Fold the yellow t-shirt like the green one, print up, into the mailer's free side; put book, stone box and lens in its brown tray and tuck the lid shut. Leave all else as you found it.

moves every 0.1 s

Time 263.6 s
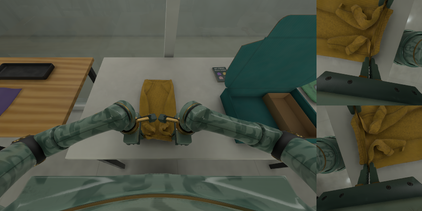C558 R518635291482598502501498600005e597595270 L484635291518598502500502400004e405597267 E500557

R499483501497499501500 L500483500497500499500
R500477501499499502500 L500478501499501499500
R500471501502500502500 L501471502502500498500
R500469501503500502500 L501468501503500497500
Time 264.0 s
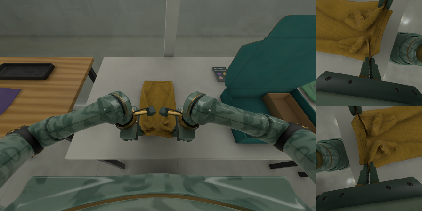C558 R518624291479598503500497600005e598590275 L484624291521598503500503400004e404592273 E500557

R500469501503500502500 L500468501503500497500e497486513
R500468502503500503500 L500468502503500498500e498486514
R500468502503500503500 L500468502502500498500
R500468501503500503500e501483513 L500469501502501497500
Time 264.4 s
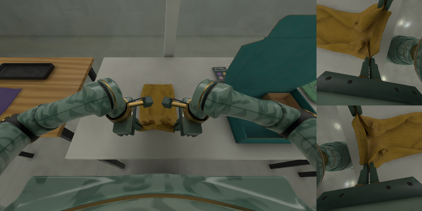C558 R518610292475597507501493600005e600582281 L484610292525597507500507400004e403584279 E500557

R499468501503499503500e501483513 L501469501503501497500
R499468501502499502500e501480514 L501468501503500497500
R500469502502500502500 L501468501503500497500
R500469502503500503500 L500468501503500498500
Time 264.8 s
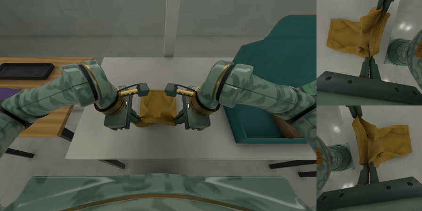C558 R518596293471595511500489599005e601573287 L484596293529595511500512401004e402575286 E500557

R500470501503500503500 L500470501503500498500
R500481500 L500481501
hold
hold
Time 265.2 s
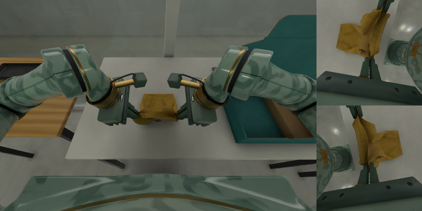C558 R518589293469594513501487599005e601566290 L484589293530594513500514401004e401568289 E500557

hold
hold
hold
hold
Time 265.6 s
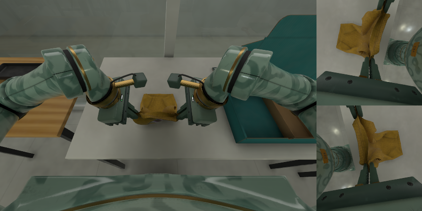C558 R518589293469594513501487599005e601567290 L484589293530594513500514401004e401568289 E500557

hold
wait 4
R501505508500500499500 L500505508499500500500e502509496
R502511517499500498500 L499511516499500501500
R502513520499500498500 L498513519499500502500
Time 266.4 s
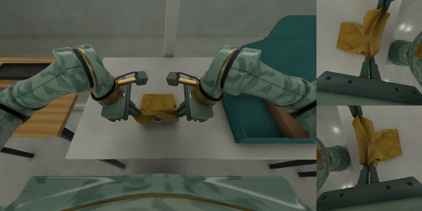C558 R519593298471595511500488599005e601569289 L483593298529595511500512401004e402571288 E500557

R501512519499500498500e496511497 L498512519498500502500
R501511518499500498500e494510498 L499511518
R500510519499500498500e495508499 L500510518499500501500
R500509519 L500510518499500502500
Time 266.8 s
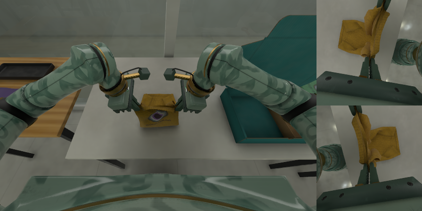C558 R519598306474596509500491600005e599573288 L483598306527596508499509400004e403575287 E500557

R501509518499501499500 L499509519499500502500
R501510518499501498500 L500509518
R500509518499500498500 L500509518499499501500
R500509518499500499500 L499509518499499502500e509507501
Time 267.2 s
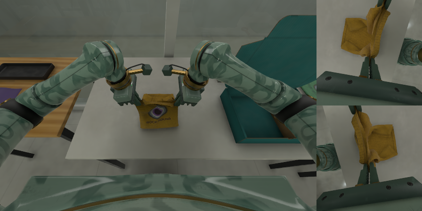C558 R519602313476597507500493600005e597574289 L483602313525597507500507400004e406576288 E500557

R500508518499500499500 L500508518
R500508517 L500508518500500501500
R500508517500501499500 L499508518499500501500
R500508518499501498500e490506502 L500508517499500501500
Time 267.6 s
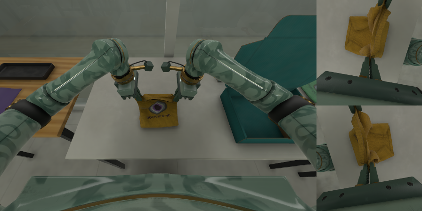C558 R519606322477597505500495600005e594576289 L483606323523597504499505400004e410579288 E500557

R500508518 L500508518
R500508517500500499500 L499508518500500501500
R500508517500500499500 L499509517499500502500
R501511516499500499500 L500511515
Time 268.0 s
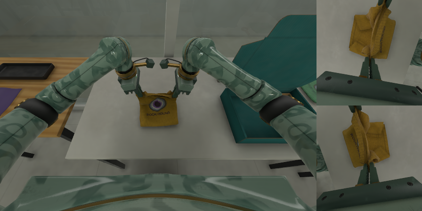C558 R519610330479598504500496600005e589578291 L483610331521598503499503400004e414580290 E500557

R501514514499500499500 L500514514500499501500
R500514513 L500515513499499501500
R500514512500500499500 L500514513499500501500e512507499
R501515513499500498500 L499514513500500501500
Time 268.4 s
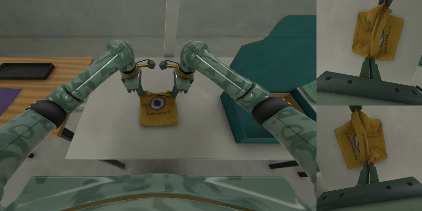C558 R519617336481598502500498600005e585580291 L483617337520598501500501400004e419582290 E500557

R500515513 L499515512500500502500
R500515513500501499500 L500515513499500501500
R500515512500501499500 L500515513499500501500
R501515511500500499500 L500515510
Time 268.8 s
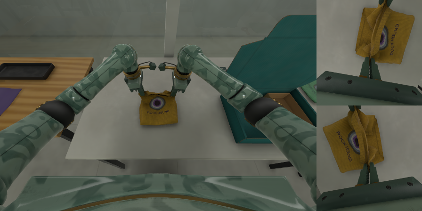C558 R519624342482598501500500600005e580582291 L483624342518598500499500400004e424584290 E500557

R500515508 L499516508
R500515507 L500516507
R500515507 L500516507
R501516507 L500515507
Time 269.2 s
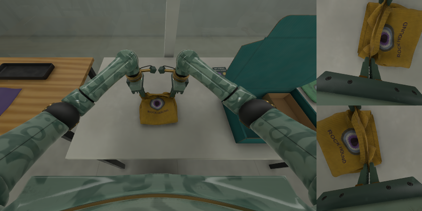C558 R519631346482598500500500600005e576583291 L483631346518598500499500400004e427585290 E500557

R501515506 L500514506
R500508503 L499509504
hold
R500500500
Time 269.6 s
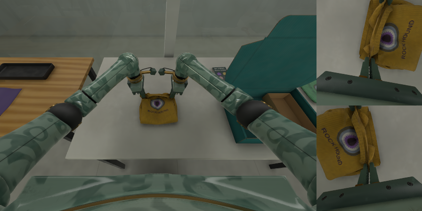C558 R519634347482598501500499600005e575584291 L483635347518598500500500400004e429586290 E500557

L500499499
hold
L500500499
R500504500499500500500 L500504500
R500508502499500500510 L499507502500500501511
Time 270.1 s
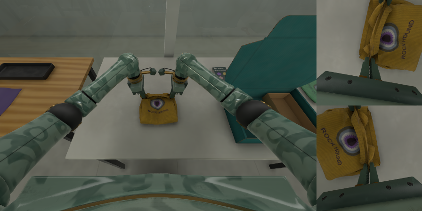C558 R519635347482598500500500600005e574584291 L483635347518598500500500400004e429586290 E500557

R500506504 L500506504
R500501506501500500514 L500502506502500500515
R500499507502500500500 L500499507
R500499507502500500515 L499499507502499500515
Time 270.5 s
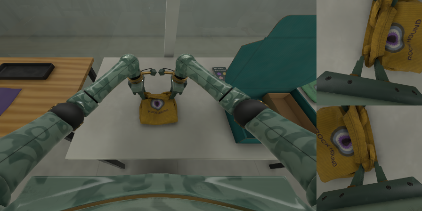C558 R519637350483598501500499600030e572584291 L483637350517598501499501400030e431586290 E500557

R500499507502500500500 L500499507502500500500
R500499507502500500515 L500499507502500500515
R500499507502500500500 L500499507502500500500
R500500507502501500500 L500499507502500500500
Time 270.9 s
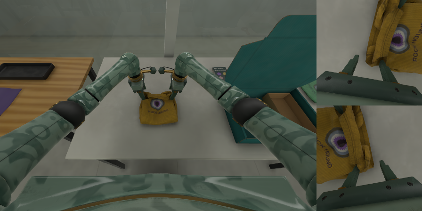C558 R519637353483598504500496600060e571583292 L483637353517598504500504400060e432585291 E500557

R500499508503500500500 L500499508503500500500
R500498509503500500500 L500499510503500500500
R500498510504500500500 L500498510503500500500
R500497510504500500500 L500497509503500500500
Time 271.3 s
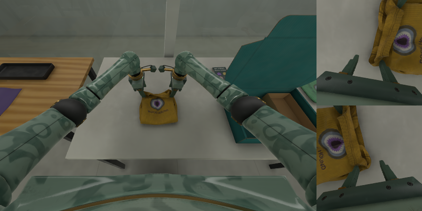C558 R519637357483598507500493600060e570582293 L483637357517598507500507400060e433584292 E500557

R500491504 L500490503
R500483497500500500500 L500483497
R500480494499500500500 L500480494
R500481494 L500481494499500500500
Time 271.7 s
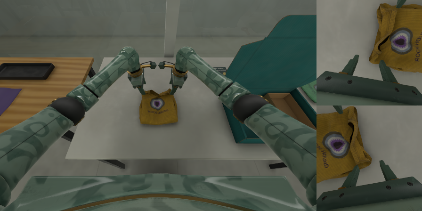C558 R519630357483598509500491600060e571581294 L483630357517598510500510400060e432583293 E500557

R500489496499500500500 L500489496
hold
hold
L500499500
